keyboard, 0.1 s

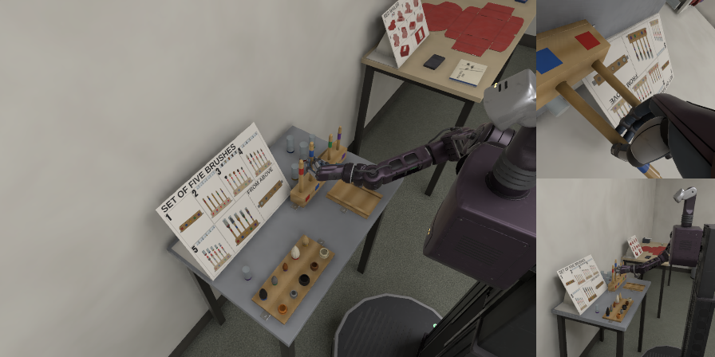R 87 900 800, -53 2 85, -84 9 -53, 9, tips 13 28 105, 20 50 105, 4 49 105, -9 36 47, -18 35 43. Base. Camera 1058, -5 77 63, 100 7 0

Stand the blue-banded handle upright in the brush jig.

> d1 f8 w1 x9
